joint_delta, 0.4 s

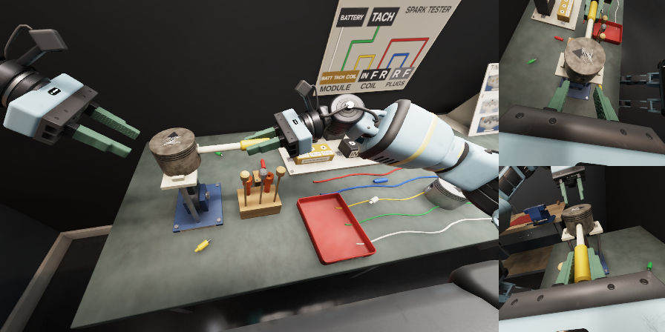R joints 104 50 -70 105 -42 45 -60, 509 -62 226, -1 96 -26, 100 2 1, 23. L joints -15 129 53 102 150 -60 121, 502 180 272, 0 -65 -76, -100 -1 0, 46. Torso joints 348. Base. Head -9 46. Camera 213 -12 469, 68 -11 -72, -15 -99 0

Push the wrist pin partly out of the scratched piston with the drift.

R524474469500494468513477 B500500500 E500500
